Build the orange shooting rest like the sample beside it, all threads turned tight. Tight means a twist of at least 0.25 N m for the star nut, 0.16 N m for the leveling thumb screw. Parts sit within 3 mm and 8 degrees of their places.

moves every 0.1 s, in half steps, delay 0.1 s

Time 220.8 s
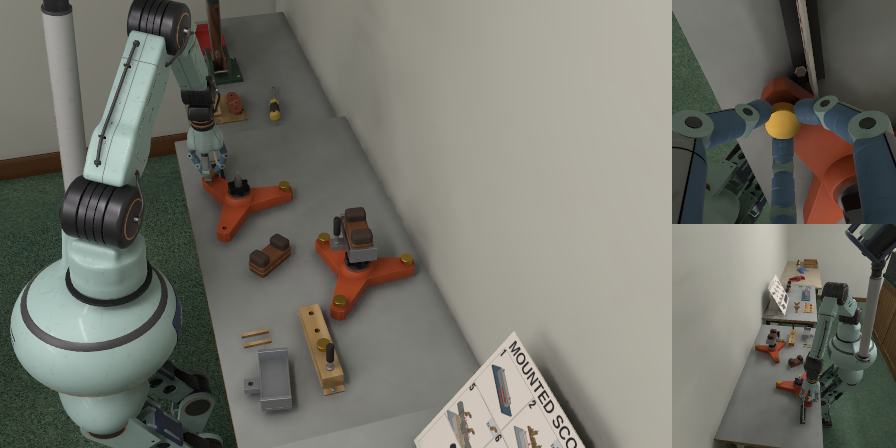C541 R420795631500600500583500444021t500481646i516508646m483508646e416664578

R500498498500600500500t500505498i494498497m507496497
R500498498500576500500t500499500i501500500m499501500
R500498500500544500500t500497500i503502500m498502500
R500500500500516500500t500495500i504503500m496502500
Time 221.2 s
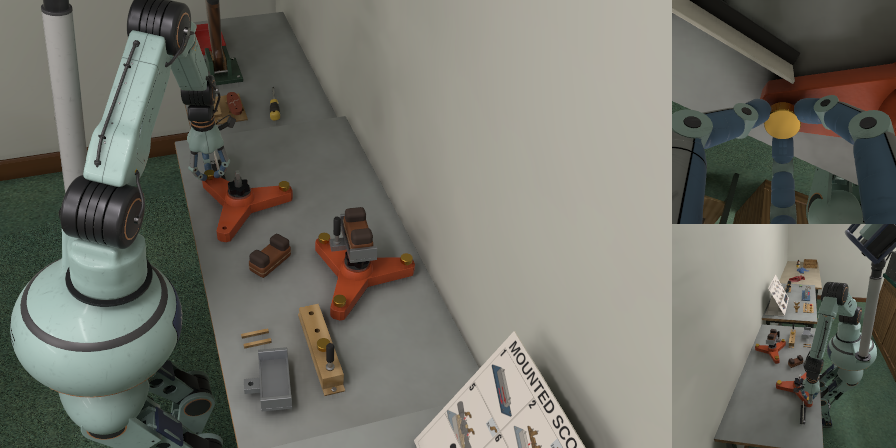C541 R420795631500600500524500403023t500480646i517508646m483509647e416664578

Rt500494500i506505500m494504499
R500500500500494500500m495503500
R500498500500470500500t500498500m497502500
R500496500500442500500
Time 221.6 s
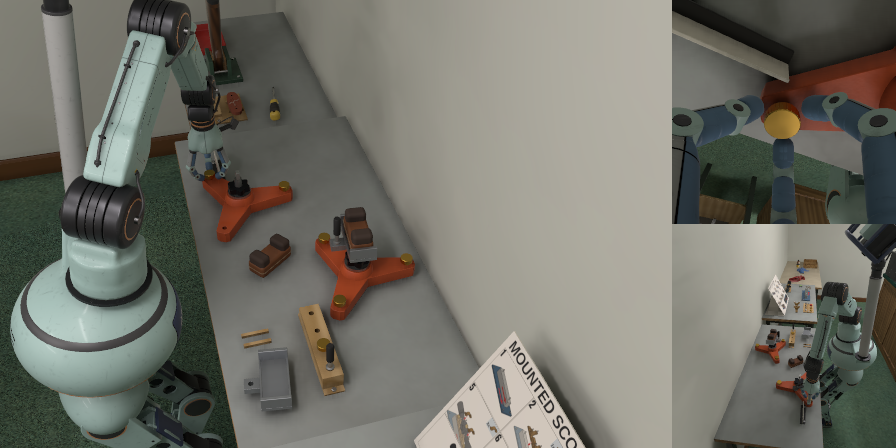C541 R420795631500600500519500402036t500473646i522512646m477512646e416664578

R500496500500414500500
R500498500500394500500
R500500500500386500500
R500500500500384500500
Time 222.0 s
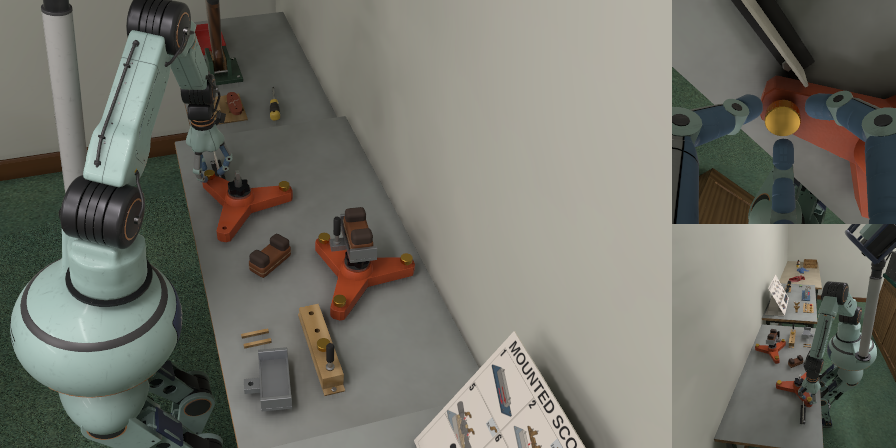C541 R420794631500600500571500429038t500473646i524513646m477513646e416663578

R500500500500384500500
R502500500500382500500
R502500500500384500500
R500500500500384500500
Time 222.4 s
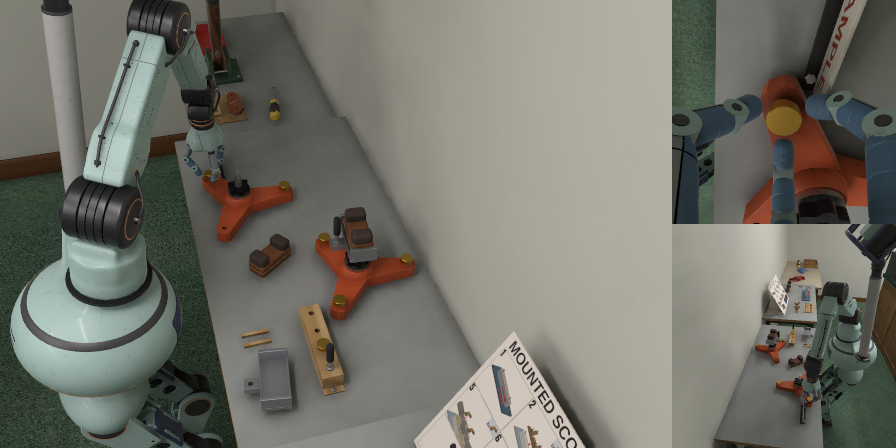C541 R420794631500600500600500508038t500473646i524513646m477513646e416663578

R500502500500384500500
R500502500500386500500t500505500i496498500m505498500
R500502500500402500500t500503500i498499500m503499499
R500502500502424500500t500509497i488494496m512493495
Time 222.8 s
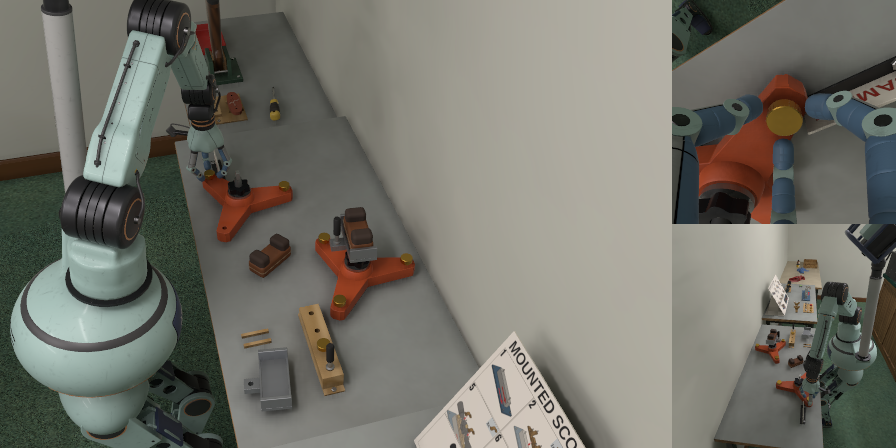C541 R420794631500600500559500580036t500474646i523513646m477513646e416664578

R500502500500456500500t500504500i496498500m504498500
Ri498499501
Rt500501500i497498499m502499500
Rt500510495i485491492m514492492
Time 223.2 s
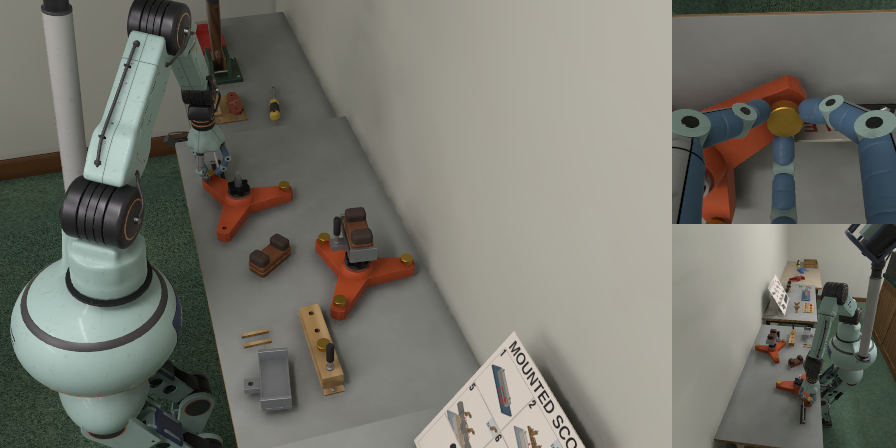C541 R420795631500600500527500596025t500480646i519511646m483510646e416664578

R500500500500504500500t500518490i475485483m524486483
R500500500500522500500t500520489i473485482m526486482
R500500498500546500500t500516491i477487485m522488485
R500498500500568500500t500511495i482490490m516491491
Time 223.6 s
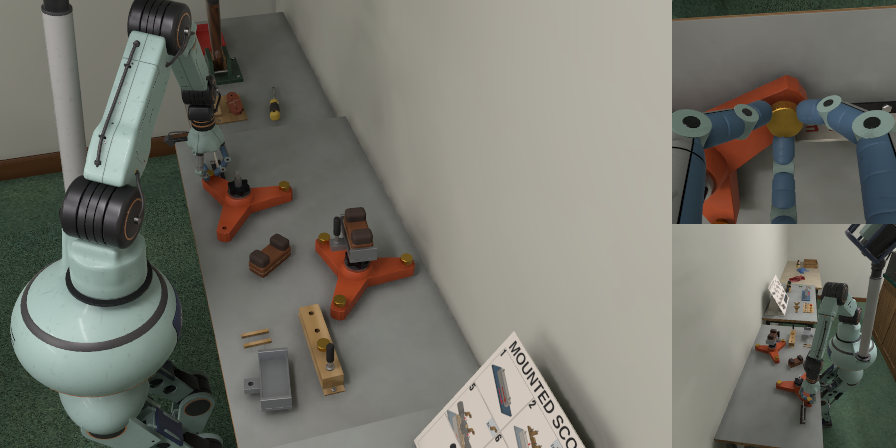C541 R420795631500600499534501594020t500482644i517509645m485508644e416664578

R500498500500584500500
R500500500500590500500
R500500500500588500500t500514493i479489488m519490488
R500498500500574500500t500517491i476488485m522488485
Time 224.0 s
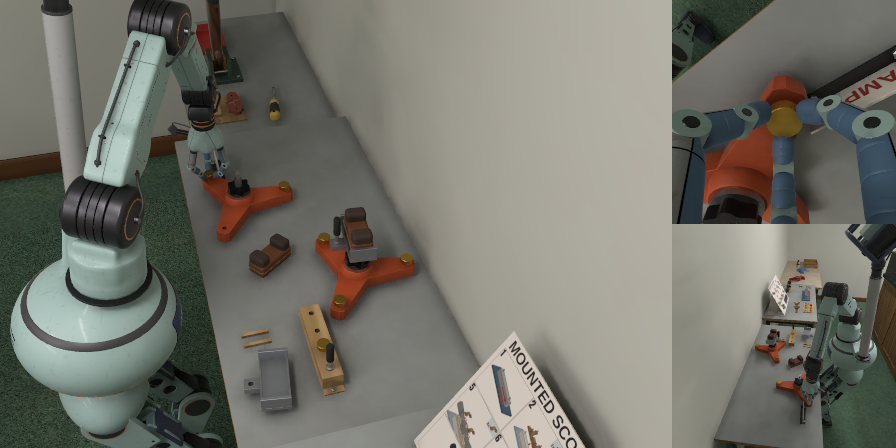C541 R420795631500600500580500560021t500481645i517509645m485508644e416664578

R500500500500560500500t500519490i474486483m524487483
R500500500500548500500t500517492i477488486m522489486
R500498500500540500500t500512494i482491490m516492490
R500498500500536500500
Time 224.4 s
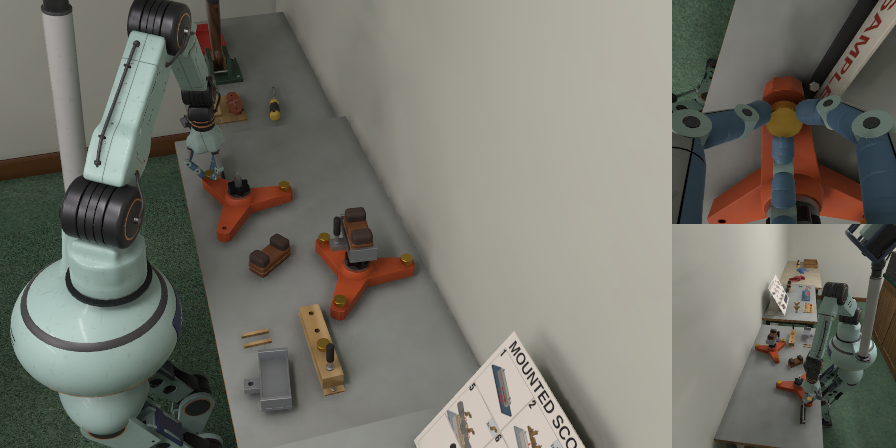C541 R420795631500600500598500517020t500481645i517509645m485508644e416664578

R502498500500536500500
R502498500500536500500t500513494i480490489m518490490
R502500502500536500500t500516492i477490486m520489487
R502500502500534500500t500518490i474489484m522487485
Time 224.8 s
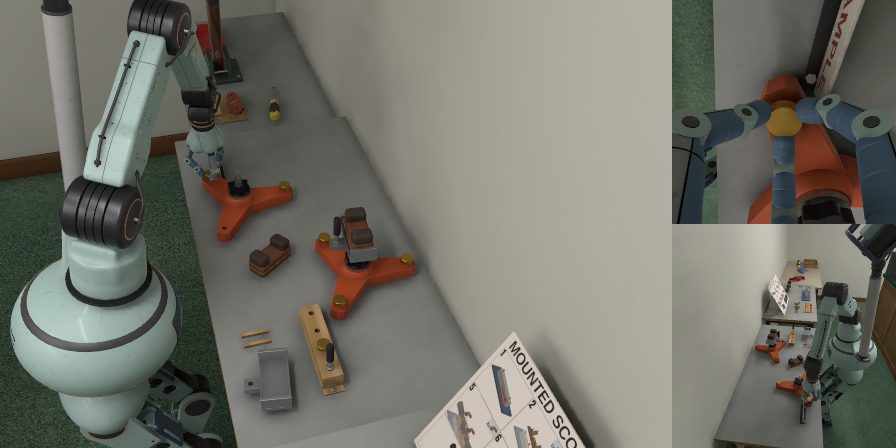C541 R420795631500600500600500490021t500481645i518508645m486509644e416664578

R502498502500532498500t500519490i473489483m523486484
R502498502500526498500i472489483m522485484
R502498502500518500500
R502498502502514500500
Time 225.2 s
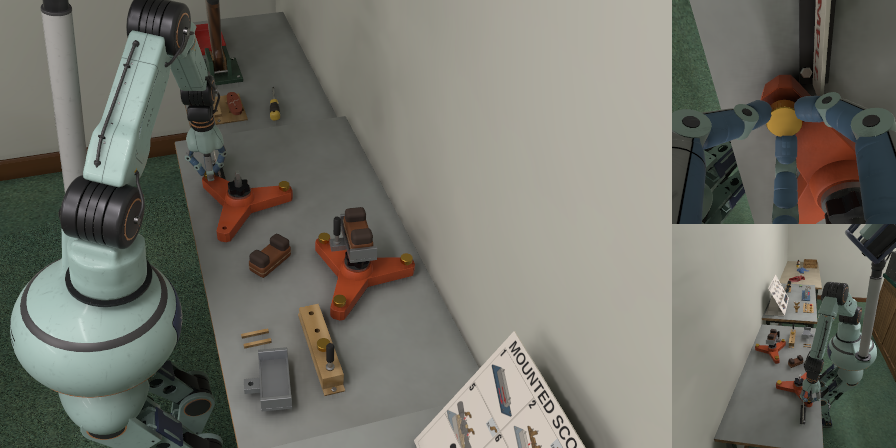C541 R420795631500600500595500468021t500481645i518507645m487510644e416664578

R502498502500512500500i471492483m520483484
R502498502500512500500
R502498502500512500500
R502498502500512500500i470493483m520481484
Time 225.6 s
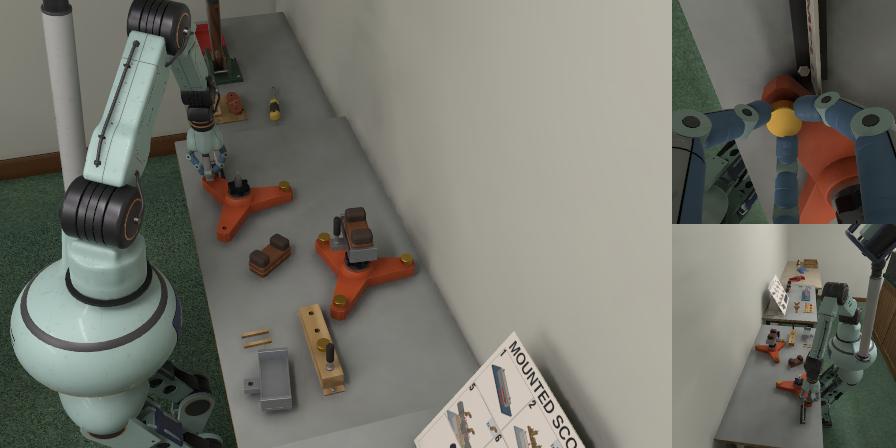C541 R420795631500600500591500459020t500481645i518506645m487511644e416664578

R502498502500512500500
R502498502500514500500i470494483m519481484
R502498502500514500500
R500500500500496500500i469495483m519480484
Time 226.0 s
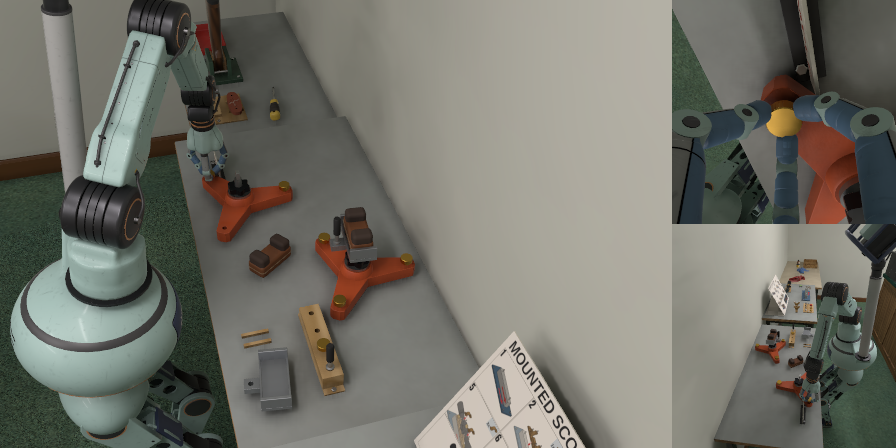C541 R420795631500600500587500451020t500481645i518506645m487511644e416664578

hold
hold
R500500500500500500500t501519490i469495482m519479483
hold
Rt500511495i482496491m512489492
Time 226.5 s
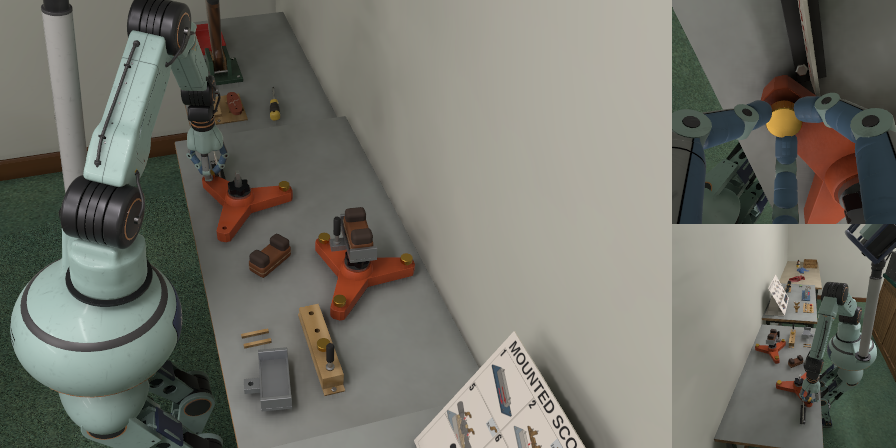C541 R420795631500600500589500454020t500481645i518507645m486510644e416664578

R500500500500500500500t500501500i498499500m501499500
Rt500498500i502501500m499501500
Rm499500500
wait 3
R500488500i499500500
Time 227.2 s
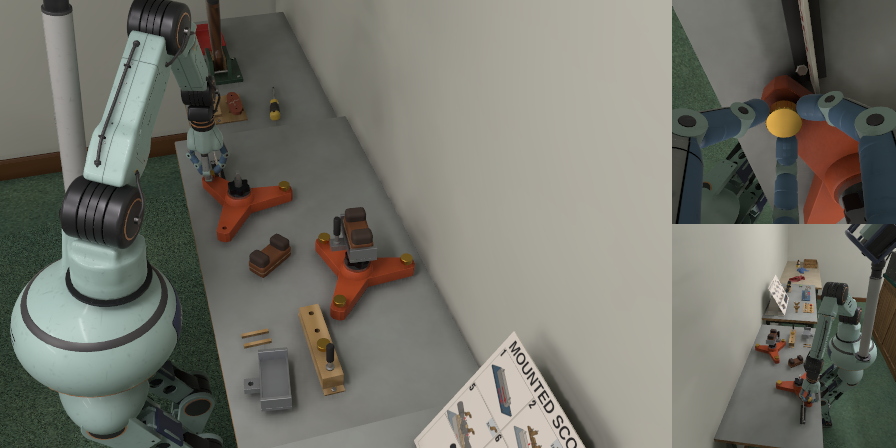C541 R420795631500600500589500454025t500479645i520508645m485512645e416664578

R500472498t500497500i502502500m497501500
R504454493500498500500
R511440486500494500500t500497501i503503501m495502501
R523432468500488500500t500497501i502503501m495502501
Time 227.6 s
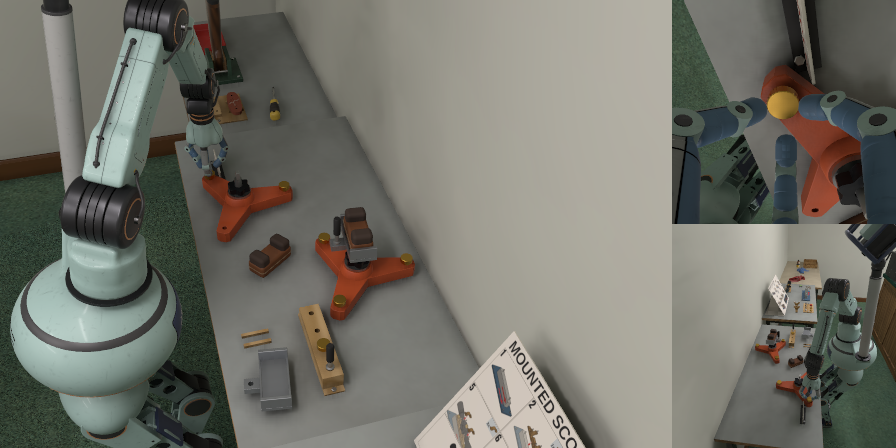C541 R420788630500600500589500455030t500476645i522509645m482512645e415660575

R536434446500482500500t500497501i502503501m495501501
R547438428500474500500i501503501m496501501
R554446415498470500500t500498501i501502501
R558454408498470500500
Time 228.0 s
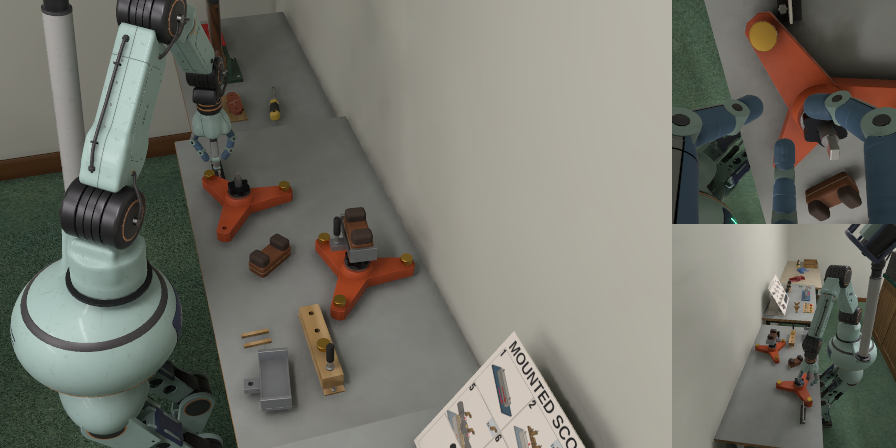C541 R429774617500600501595501469037t500473646i523513646m477514646e418649561

R561462404498470500500
R561468402498470500500m499500500
R561472400498470500500
R559478400498470500500
